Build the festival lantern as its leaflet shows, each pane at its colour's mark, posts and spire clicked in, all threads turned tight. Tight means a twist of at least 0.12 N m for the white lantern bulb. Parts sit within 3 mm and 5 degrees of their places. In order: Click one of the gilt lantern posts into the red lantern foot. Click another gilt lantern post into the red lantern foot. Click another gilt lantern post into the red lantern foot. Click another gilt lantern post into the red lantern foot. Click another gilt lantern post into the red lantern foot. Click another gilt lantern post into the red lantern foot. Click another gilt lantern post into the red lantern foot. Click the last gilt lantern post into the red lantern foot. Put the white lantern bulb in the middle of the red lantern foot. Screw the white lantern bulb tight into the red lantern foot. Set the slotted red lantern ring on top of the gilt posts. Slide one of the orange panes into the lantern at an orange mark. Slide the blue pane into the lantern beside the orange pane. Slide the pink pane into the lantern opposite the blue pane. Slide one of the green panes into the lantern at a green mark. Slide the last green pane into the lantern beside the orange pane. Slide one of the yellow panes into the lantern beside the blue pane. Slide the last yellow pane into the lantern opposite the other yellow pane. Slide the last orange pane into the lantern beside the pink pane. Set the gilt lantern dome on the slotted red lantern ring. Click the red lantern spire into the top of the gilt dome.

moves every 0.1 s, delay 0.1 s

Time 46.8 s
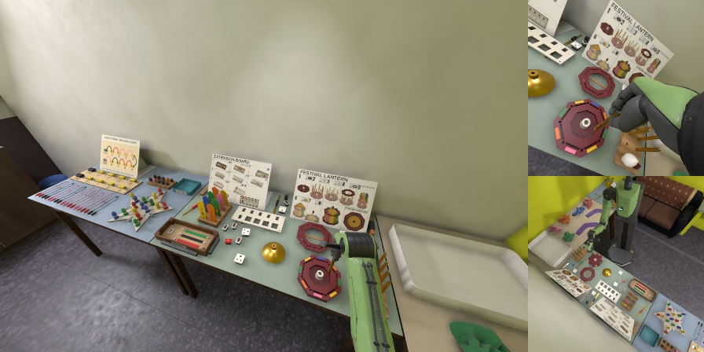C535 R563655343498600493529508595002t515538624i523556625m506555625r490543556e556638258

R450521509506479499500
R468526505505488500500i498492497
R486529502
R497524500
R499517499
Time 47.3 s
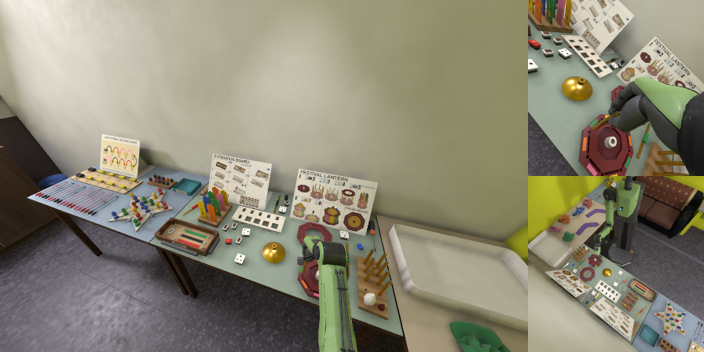C535 R544666347500600500498500600002t516538624i524556625m507555625r490543556e541640254

R499507500
hold
R500500500
hold
hold
hold
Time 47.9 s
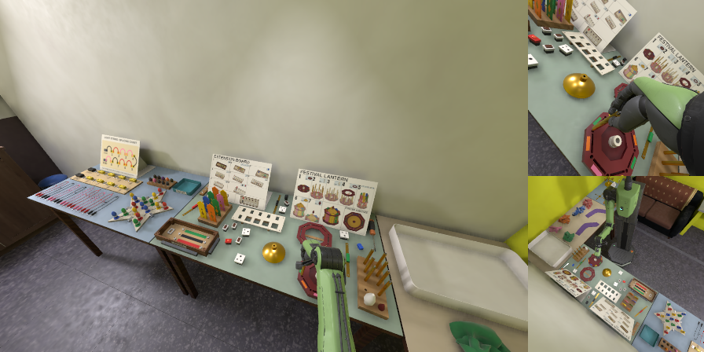C535 R543671347500600500499500600002t516538624i524556625m507555625r490543556e540640252

R502501499
R503503498500501500500
R503505499
R502506500500501500500
R501505502
R501505502
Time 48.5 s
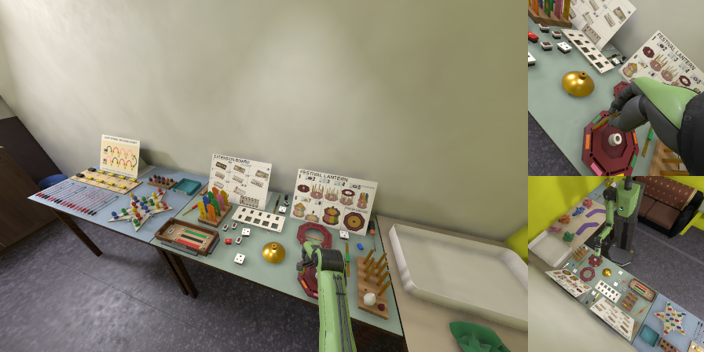C535 R544672346500600500500500600002t516538624i524556625m507555625r490543556e541641252

R501506502
R501506502500501500500
R501504501
hold
hold
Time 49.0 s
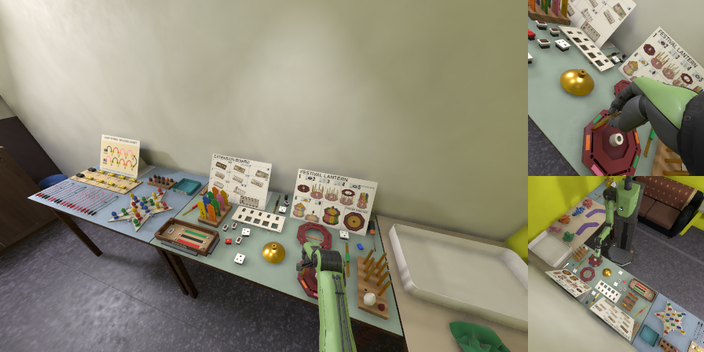C535 R545675347500600500501500600002t516538624i524556625m507555625r490543556e541640252

hold
R497500497500499500500t502521491i497489496m499489494
R495501495t502523490i497488496
R495503495500499500500m498488494
R497505497500499500500i497488495
R498507499
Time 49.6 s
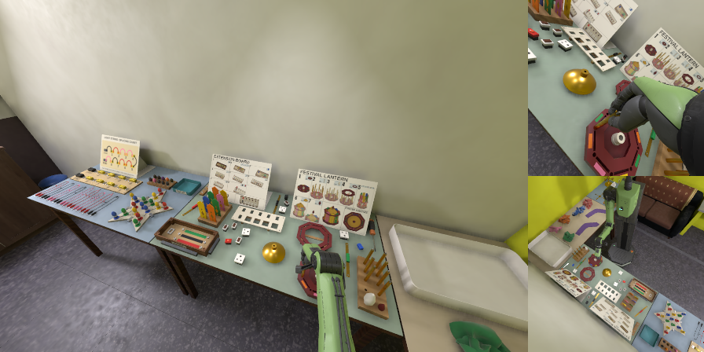C535 R543676346500600500500500600002t516539624i524556625m506554625r490543556e541641250

R499509500t502514494i497489495m501498499
R500511499t503516494i497488495m501500500
R501513499t503518493i496486495m501499500
Rt503520492i496484494m500497499
R501512499t503521491i496488495m500494497
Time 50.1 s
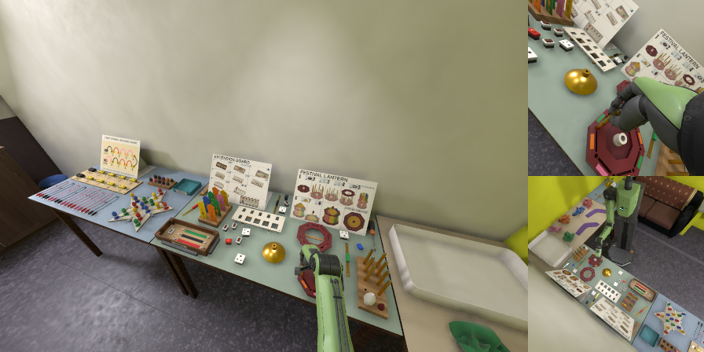C535 R543678347500600501499499600000t515541623i525557625m506549622r490543556e540641251

hold
Rm500495497
R501511499t502516494i498490497m500496498
R501506499t501505498i499496499m500499499
R501501500t500499500i500501500m500501500
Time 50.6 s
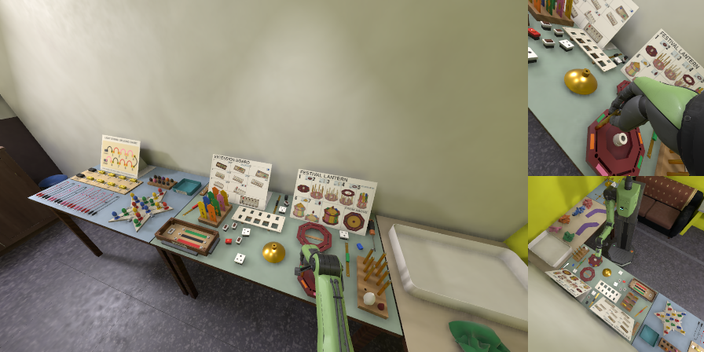C535 R543678347500600501499499600000t515541623i525557625m506548622r490543556e540641251

R500501501t500498500i500502500m500502500
R500501500t500497500i500503500m500503500
Rt500496500i500503500m500505501
R500498500t500493501i499505500m500513503r500498504
R500489501m501516504r500497506
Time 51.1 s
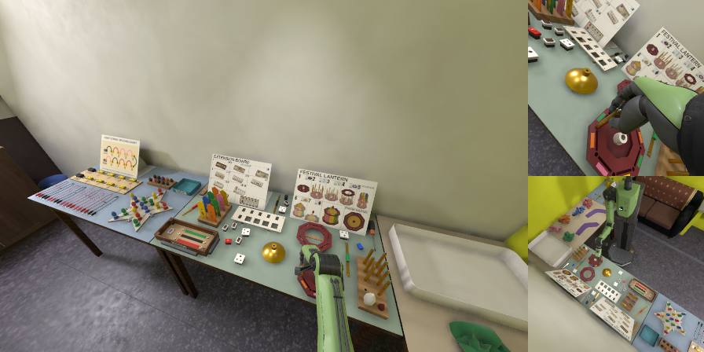C535 R543677346500600500499500600005t515536623i525562626m506551622r490543556e540641250

R501478502m501516504r500497507
R507468502500504501500i499499500m501507502r500499506
R517462500499509503500m500499500r500500504
R535468497497517503500t500499500
R552478495495523502500i500499500r500500501
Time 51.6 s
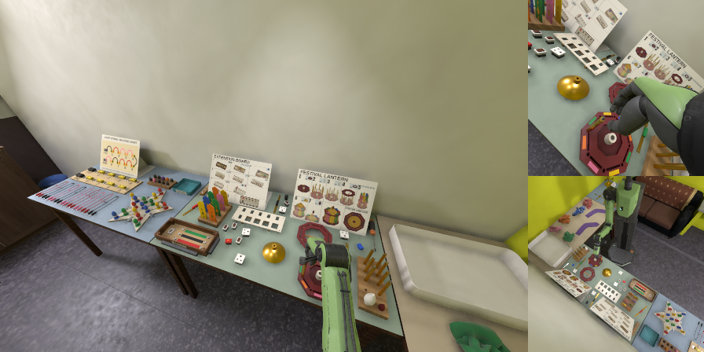C535 R547664346497600499508501600019t515531624i523564626m506566626r490540565e543640253

R562487493495525500500m500498500
R564490492496525498500m500499500
R565494491497524497500
R565496492498523496500
R565501495500522496500
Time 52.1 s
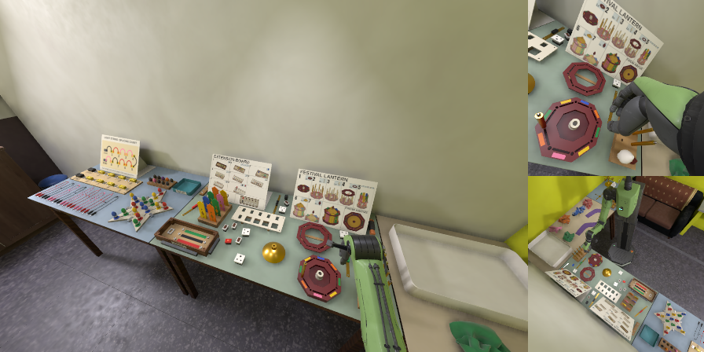C535 R578658342497600494549507587018t515531624i523563626m506563625r490540566e565637256

R563507497502521496500
R556514499503518497500
R546517501504514498500
R532515501504510499500
R520511500503506499500
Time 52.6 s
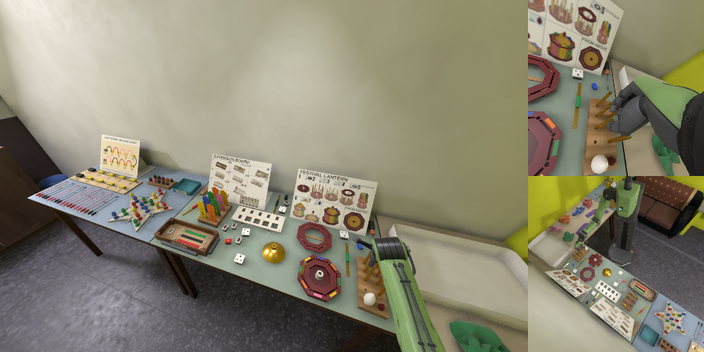C535 R606664343500600498574501567018t515531624i523563626m506563625r490540566e581631254

R510506500
hold
R501500500500500500500
hold
R500501499
R500507500500499500500
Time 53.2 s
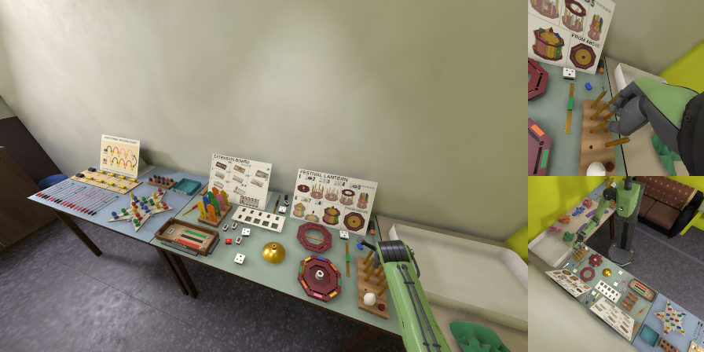C535 R610666343500600500577500564018t515531624i523563626m506563625r490540566e583630254

R500514500500498500500
R500519500500497500500
R499520500500496500500
R499517500500497500500
R499513500500498500500t500504500i500495500m500496500
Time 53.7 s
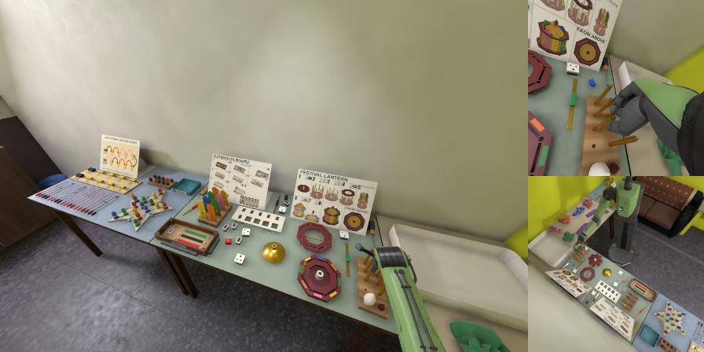C535 R610674343500600500574500568018t515531624i523563626m506563625r490540566e582631252

R500508500t500505500i500494500m500495500
Ri500494500m500495500
Rt500505500i500494500m500495500
Rt499504500i500494500m500495500
Rt499500500m500494500
